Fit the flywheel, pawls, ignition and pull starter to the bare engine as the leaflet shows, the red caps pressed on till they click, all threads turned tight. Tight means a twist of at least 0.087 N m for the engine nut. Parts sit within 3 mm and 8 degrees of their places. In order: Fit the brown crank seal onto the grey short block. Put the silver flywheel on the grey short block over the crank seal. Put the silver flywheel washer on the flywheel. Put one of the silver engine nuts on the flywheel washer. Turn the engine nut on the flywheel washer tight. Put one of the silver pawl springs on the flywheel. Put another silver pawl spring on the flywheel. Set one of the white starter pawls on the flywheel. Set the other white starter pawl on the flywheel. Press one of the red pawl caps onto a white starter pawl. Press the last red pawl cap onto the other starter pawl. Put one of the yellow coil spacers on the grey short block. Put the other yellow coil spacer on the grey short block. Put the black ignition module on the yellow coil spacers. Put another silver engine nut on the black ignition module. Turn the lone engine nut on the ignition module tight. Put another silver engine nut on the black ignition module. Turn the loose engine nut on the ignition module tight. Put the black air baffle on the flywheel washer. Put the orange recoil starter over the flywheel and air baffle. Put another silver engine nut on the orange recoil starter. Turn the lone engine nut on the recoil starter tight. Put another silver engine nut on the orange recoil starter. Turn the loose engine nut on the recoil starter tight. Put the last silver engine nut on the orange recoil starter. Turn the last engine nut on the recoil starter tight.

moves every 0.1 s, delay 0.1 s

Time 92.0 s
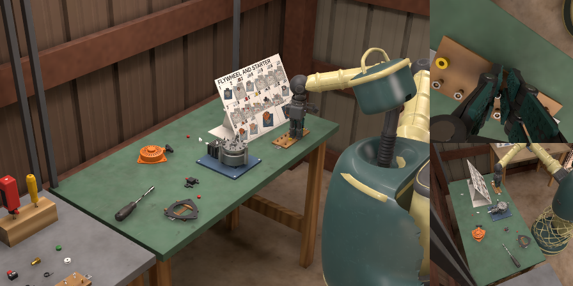C530 R589813811500600500459500409010e703730782

R499499499
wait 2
R500498499
R500495499
R500492499
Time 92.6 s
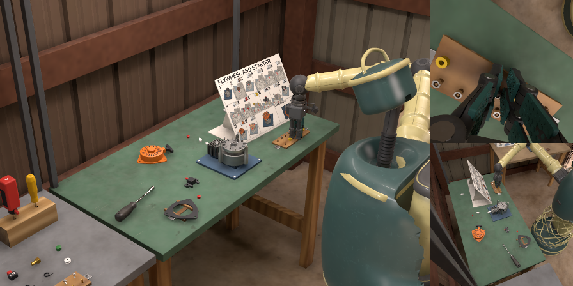C530 R589813811500600500459500409010e703730782

R500490500
R499489500e502501500
R499491500
hold
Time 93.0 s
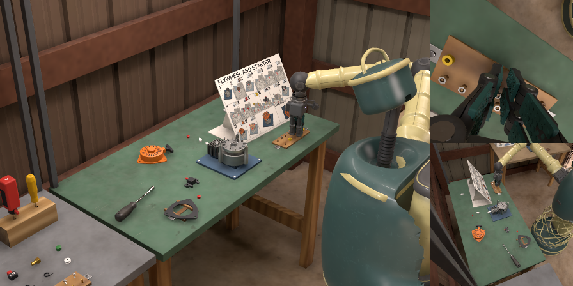C530 R589809811500600500459500409010e704730782

R500499499
hold
hold
R497490497500502500500
R492479493500504500500
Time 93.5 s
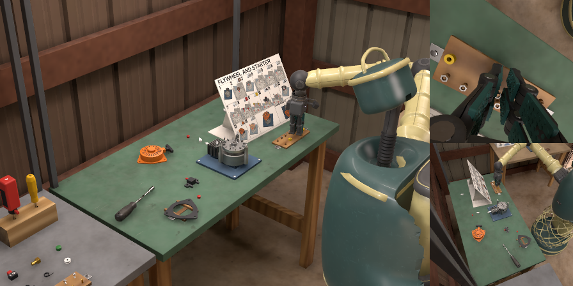C530 R589808811500600500459500409010e704730782

R481471483500508500500
R470469474500512500500
R463470469500516500500
R459473465500519500500e464469499
